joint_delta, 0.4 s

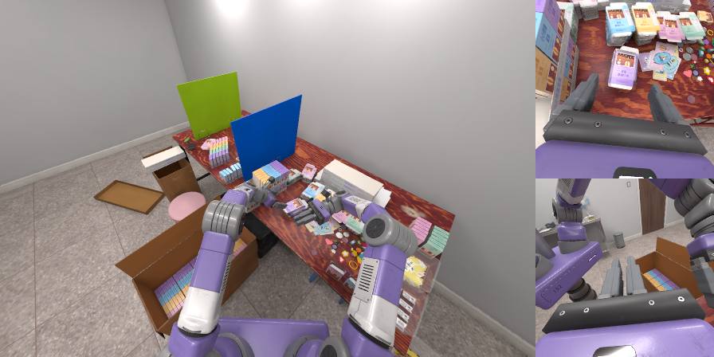R joints 21 55 9 74 39 101 49, 456 -111 261, -41 90 -11, 91 42 0, 12. L joints -23 61 -28 76 76 40 72, 640 -43 168, 38 -64 -67, -86 -51 0, 84. Torso joints 201. Camera 51 3 895, 72 2 -70, 3 -100 0

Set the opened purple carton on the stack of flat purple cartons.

L498497498502495503505500
